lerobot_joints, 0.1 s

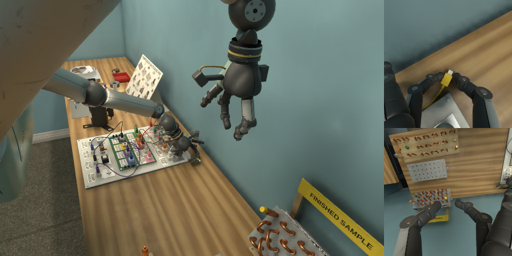R joints 141 20 -126 94 -73 46 65, 539 -144 523, 0 0 -100, 0 100 0, 27, tips 0 -23 145, 23 103 129, 0 21 147, -23 103 129. L joints 38 37 -47 47 -37 -2 126, 698 349 23, 55 -31 -78, -54 -84 -4, 16, tips 0 18 145, 23 -103 129, 0 -16 147, -23 -103 129. Torso joints 926. Base. Camera 268 -537 807, 35 78 -53, 92 -38 5
{"right_j1.pos": 140.8, "right_j2.pos": 20.0, "right_j3.pos": -126.4, "right_j4.pos": 93.9, "right_j5.pos": -72.5, "right_j6.pos": 45.6, "right_j7.pos": 65.5, "right_grip.pos": 21, "right_thumb_x.pos": 0.0, "right_thumb_y.pos": -22.8, "right_thumb_z.pos": 144.7, "right_index_x.pos": 23.0, "right_index_y.pos": 102.7, "right_index_z.pos": 129.0, "right_middle_x.pos": 0.0, "right_middle_y.pos": 21.4, "right_middle_z.pos": 146.6, "right_ring_x.pos": -23.0, "right_ring_y.pos": 102.7, "right_ring_z.pos": 129.0, "left_j1.pos": 38.3, "left_j2.pos": 36.8, "left_j3.pos": -46.7, "left_j4.pos": 46.9, "left_j5.pos": -36.6, "left_j6.pos": -2.0, "left_j7.pos": 125.6, "left_grip.pos": 13, "left_thumb_x.pos": 0.0, "left_thumb_y.pos": 17.9, "left_thumb_z.pos": 145.3, "left_index_x.pos": 23.0, "left_index_y.pos": -102.8, "left_index_z.pos": 129.0, "left_middle_x.pos": 0.0, "left_middle_y.pos": -15.8, "left_middle_z.pos": 147.0, "left_ring_x.pos": -23.0, "left_ring_y.pos": -102.8, "left_ring_z.pos": 129.0, "t1.pos": 926.4, "forward.pos": 0.0, "left.pos": 0.0, "turn_left.pos": 0.0}

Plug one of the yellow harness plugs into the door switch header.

{"right_j1.pos": 140.7, "right_j2.pos": 20.0, "right_j3.pos": -126.5, "right_j4.pos": 93.8, "right_j5.pos": -72.5, "right_j6.pos": 45.6, "right_j7.pos": 65.4, "right_grip.pos": 21, "right_thumb_x.pos": 0.0, "right_thumb_y.pos": -22.9, "right_thumb_z.pos": 144.5, "right_index_x.pos": 23.0, "right_index_y.pos": 102.2, "right_index_z.pos": 129.1, "right_middle_x.pos": 0.0, "right_middle_y.pos": 21.3, "right_middle_z.pos": 146.7, "right_ring_x.pos": -23.0, "right_ring_y.pos": 102.2, "right_ring_z.pos": 129.1, "left_j1.pos": 33.1, "left_j2.pos": 36.9, "left_j3.pos": -44.0, "left_j4.pos": 56.7, "left_j5.pos": -32.3, "left_j6.pos": -10.6, "left_j7.pos": 130.9, "left_grip.pos": 0, "left_thumb_x.pos": 0.0, "left_thumb_y.pos": 9.6, "left_thumb_z.pos": 142.3, "left_index_x.pos": 23.0, "left_index_y.pos": -99.3, "left_index_z.pos": 132.5, "left_middle_x.pos": 0.0, "left_middle_y.pos": -3.4, "left_middle_z.pos": 142.4, "left_ring_x.pos": -23.0, "left_ring_y.pos": -99.3, "left_ring_z.pos": 132.5, "t1.pos": 926.5, "forward.pos": 0.0, "left.pos": 0.0, "turn_left.pos": 0.0}
